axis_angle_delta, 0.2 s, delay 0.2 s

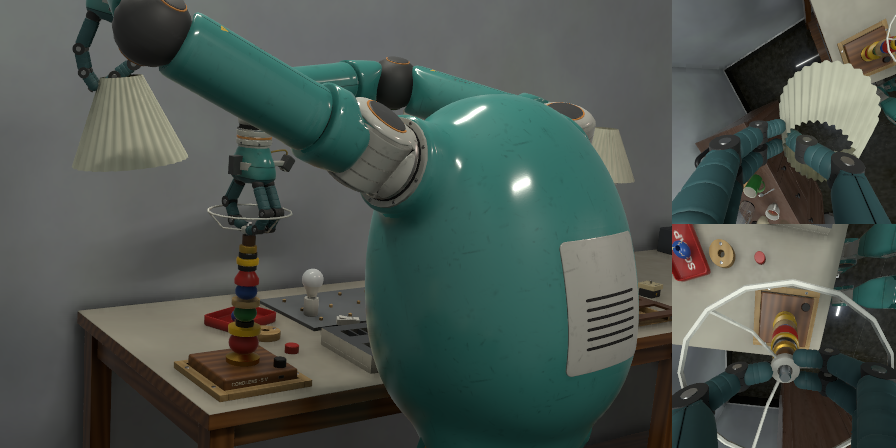R 369 150 254, 1 0 -100, -100 0 -1, 18, tips 0 -19 129, 12 16 130, -12 16 130. L 391 424 502, 13 17 -98, -61 -76 -22, 0, tips 0 8 145, 12 -6 146, -12 -7 147. Base. Camera -885 1181 601, 70 -69 -19, -69 -72 7

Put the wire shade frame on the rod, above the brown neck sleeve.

right position: 0.0 0.0 -0.2; gripper: 2.4; thumb: 0.0 -0.4 0.1; index: 0.0 0.5 0.0; middle: 0.0 0.5 0.0
left position: 0.0 0.0 0.0; thumb: 0.0 -0.8 -0.4; index: 0.0 0.7 -0.3; middle: 0.0 0.6 -0.2
base: 0.0 0.0 0.0
